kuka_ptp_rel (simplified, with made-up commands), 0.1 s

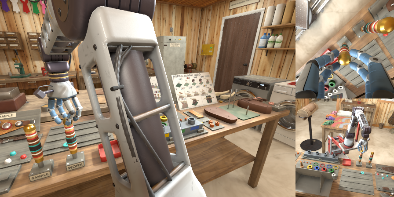R joints 15 16 90 1 74 -32, 818 -134 215, 0 1 -100, 96 29 1, 24, tips 18 -20 146, 18 20 146, -18 20 146, -18 -20 146. Torso joints 313. Base. Camera 291 112 468, 51 -80 -33, -84 -54 0

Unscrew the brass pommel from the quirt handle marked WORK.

PTP_REL {A1 -0.02, A2 -0.09, A3 0.12, A4 -0.04, A5 -0.18, A6 12.69}
GRIP(23.7)
